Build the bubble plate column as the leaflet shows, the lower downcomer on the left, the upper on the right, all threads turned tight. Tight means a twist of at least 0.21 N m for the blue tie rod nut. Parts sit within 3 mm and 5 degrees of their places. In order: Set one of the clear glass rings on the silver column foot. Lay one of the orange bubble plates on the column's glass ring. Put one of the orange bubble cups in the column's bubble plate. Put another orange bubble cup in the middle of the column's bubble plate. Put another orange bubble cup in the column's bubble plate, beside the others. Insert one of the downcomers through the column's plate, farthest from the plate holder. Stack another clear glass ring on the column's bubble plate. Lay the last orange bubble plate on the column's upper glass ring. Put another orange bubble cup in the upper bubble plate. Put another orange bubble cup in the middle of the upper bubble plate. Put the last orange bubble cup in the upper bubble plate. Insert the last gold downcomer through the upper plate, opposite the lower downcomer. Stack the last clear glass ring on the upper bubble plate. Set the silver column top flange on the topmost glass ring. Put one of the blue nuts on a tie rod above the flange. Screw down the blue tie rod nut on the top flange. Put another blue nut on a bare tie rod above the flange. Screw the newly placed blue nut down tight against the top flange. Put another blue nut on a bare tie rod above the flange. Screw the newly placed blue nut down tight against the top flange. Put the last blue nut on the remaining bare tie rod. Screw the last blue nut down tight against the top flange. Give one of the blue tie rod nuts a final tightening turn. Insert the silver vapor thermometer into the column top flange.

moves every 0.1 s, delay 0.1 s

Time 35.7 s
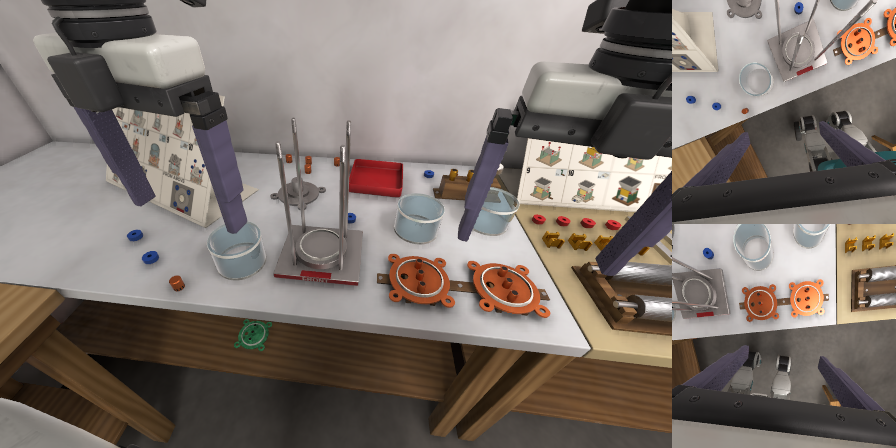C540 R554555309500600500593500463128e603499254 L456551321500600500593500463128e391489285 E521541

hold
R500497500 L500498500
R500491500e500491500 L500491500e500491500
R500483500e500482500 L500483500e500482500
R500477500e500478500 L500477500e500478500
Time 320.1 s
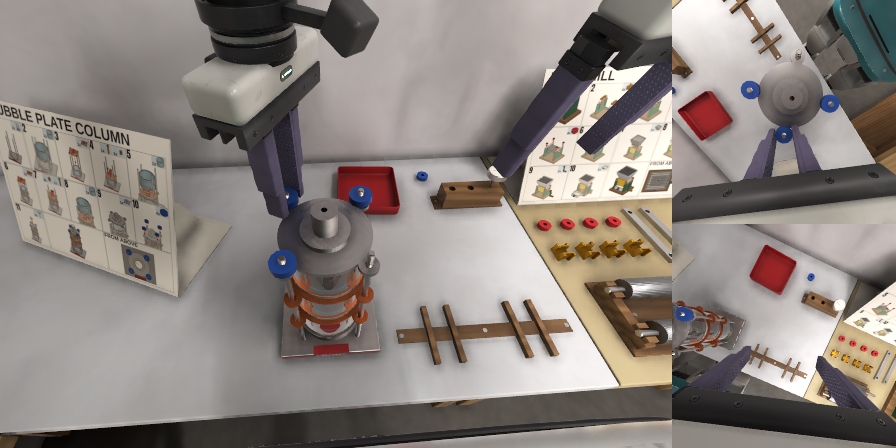C551 R564554324495599513595500533120e624512273 L484565317500600500441500420029e413508295 E496551

L501500500500558500500e502511505
L501500500500558500500
L501500500499558500500
L500500500500558500500e502508503
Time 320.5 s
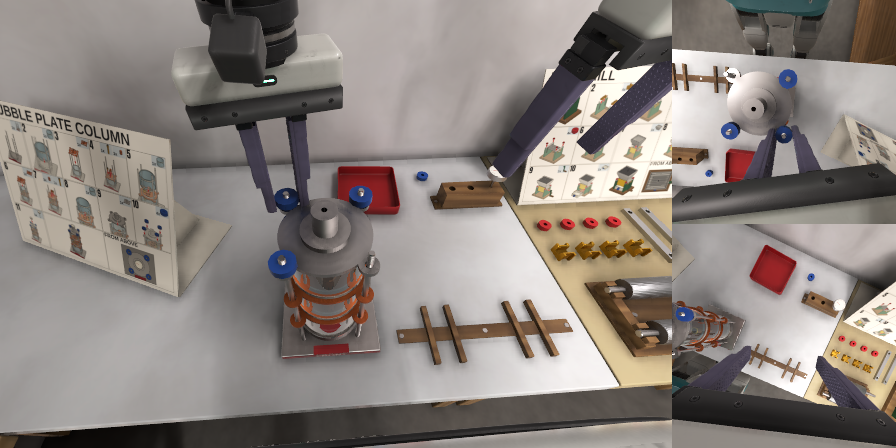C551 R564554324495599513595500533120e624512273 L484566317500600500400500495029e414513297 E496551

L500500500500558500500
L500500500500558500500
L500500500500554500510e501506502
L500500500500533500508
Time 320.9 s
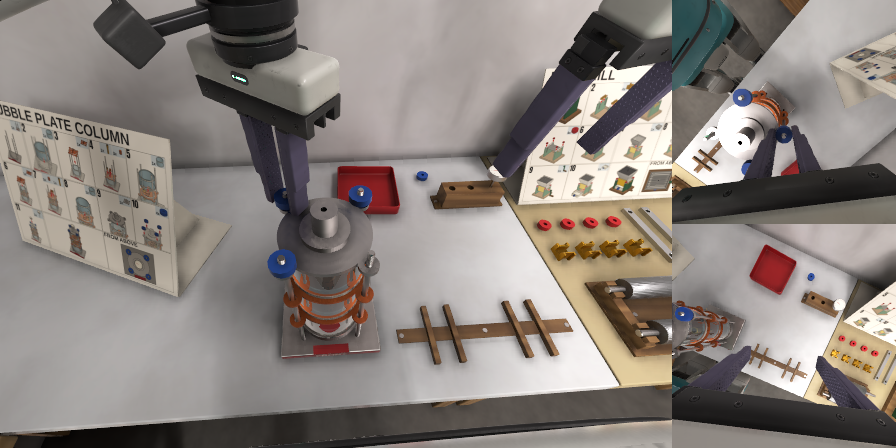C551 R564553324495599513595500533120e624512273 L484565317500600500433500574029e414517298 E496551

L500500500500511500500
L500500500500502500500
L500500500500496500500
L500500500500475500500
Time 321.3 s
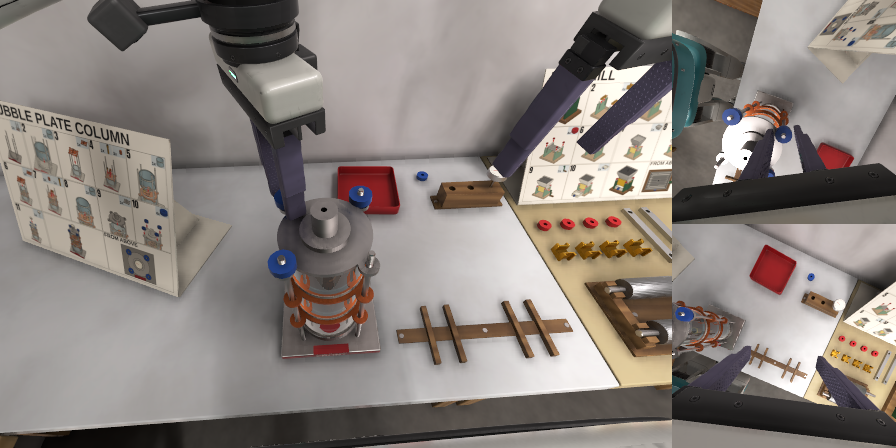C551 R564554324495599513595500533120e624512273 L484565317500600500448500585037e414517298 E496551

L500500500500453500500
L500500500500444500500e499491497
L500500500500442500500
L500499500500442500500e498489496
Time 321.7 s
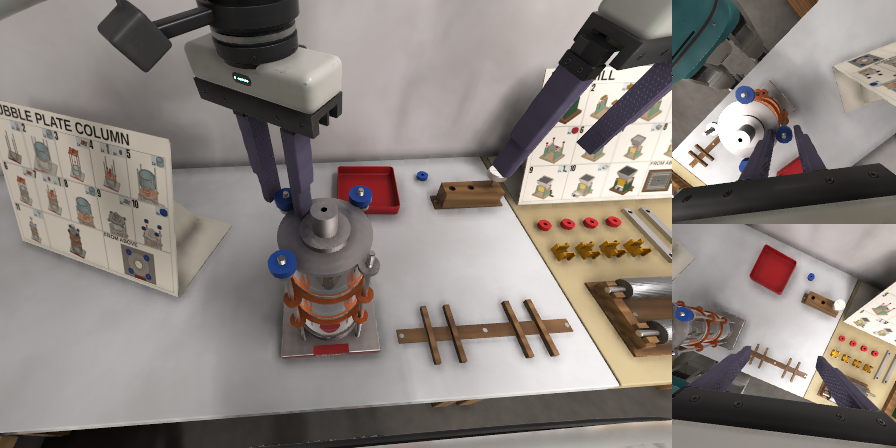C551 R564553324495599513595500533120e624512273 L484565317500600500405500532037e414514297 E496551

L500500500500442500500
L500500500500442500500
L500500500500442500500e498488495
L500500500500442500500
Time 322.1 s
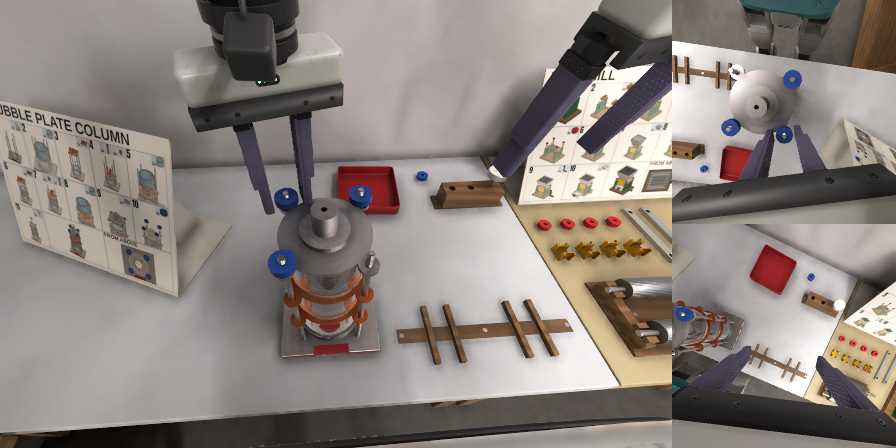C551 R564553324495599513595500533120e624512273 L485565317500600500415500447037e413509296 E496551

L500500500500443500500
L500500500500443500500e501488495
L500500500500442500500
L500499499500442500500e501486494
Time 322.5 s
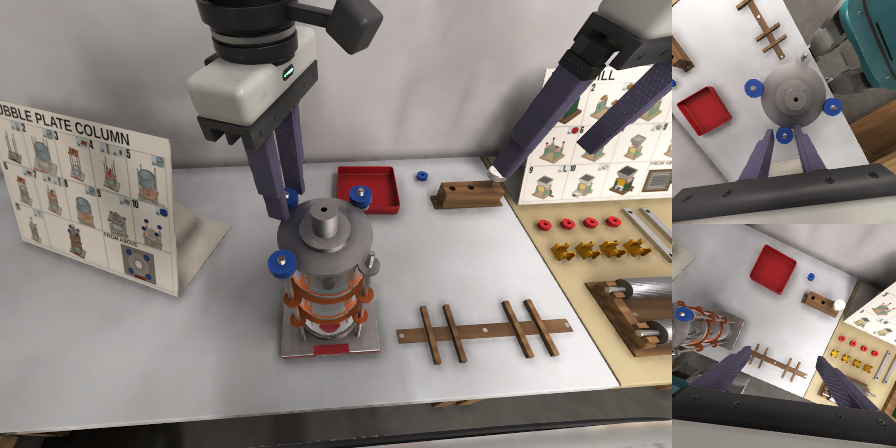C551 R564553324495599513595500533120e624512273 L484565317500600500487500401037e413504294 E496551

L500500500500442500500
L500500500500442500500e502486494
L500500500500442500500
L500500500500442500500e503486493
